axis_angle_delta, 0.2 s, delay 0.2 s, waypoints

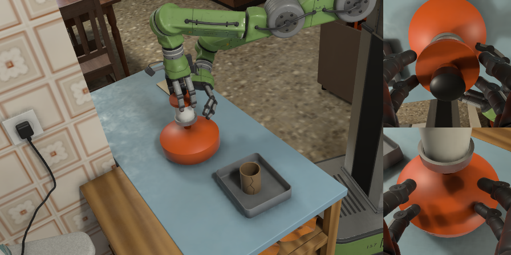R 620 17 98, 46 71 -54, 84 -55 -1, 75, tips 19 -45 146, 18 45 147, -18 45 147, -18 -45 146. L 654 69 202, 0 0 -100, 11 -99 0, 76, tips 19 46 147, 18 -46 147, -18 -45 147, -18 45 147. Base. Camera 762 1087 900, -9 -78 -62, -96 23 -14

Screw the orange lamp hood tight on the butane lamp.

right position: 0.1 0.1 -0.2; rotation: -0.50 -0.02 -0.87 1.2; gripper: 7.5; thumb: 0.0 0.0 0.0; index: 0.0 0.0 0.0; middle: 0.0 0.0 0.0; ring: 0.0 0.3 0.1
left position: 0.0 0.0 -0.1; rotation: 0.00 -0.01 1.00 53.4; gripper: 7.7; thumb: 0.0 0.0 0.0; index: 0.0 0.0 0.0; middle: 0.0 -0.1 0.0; ring: 0.0 0.1 0.0
base: 0.0 0.0 0.0
